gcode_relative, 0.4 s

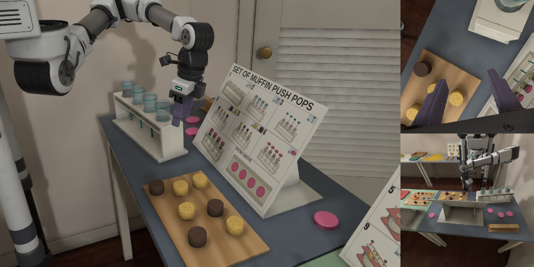R 545 -81 178, -13 17 -98, 78 62 0, 53. Base. Camera 187 -840 550, 43 78 -45, 88 -48 0

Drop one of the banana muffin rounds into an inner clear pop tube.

G91 G1 X4.8 Y-70.0 Z-55.4 A-0.1 B0.3 C7.2 S53.4
